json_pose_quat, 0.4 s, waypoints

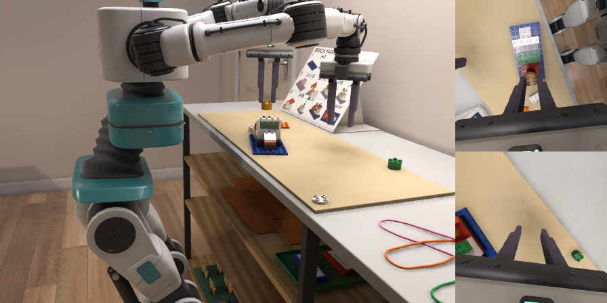R 570 -145 951, 0 0 -100, 65 -76 0, 45. L 399 -14 1000, 0 0 -100, -96 28 0, 25. Base. Camera -67 -1140 1204, 28 91 -29, 96 -29 1
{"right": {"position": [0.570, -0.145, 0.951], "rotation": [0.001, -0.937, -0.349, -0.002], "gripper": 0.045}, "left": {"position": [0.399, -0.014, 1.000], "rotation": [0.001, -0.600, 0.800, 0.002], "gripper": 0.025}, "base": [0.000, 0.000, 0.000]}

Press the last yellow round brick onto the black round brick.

{"left": {"position": [0.398, -0.014, 0.983], "rotation": [0.001, -0.603, 0.797, 0.002], "gripper": 0.014}}
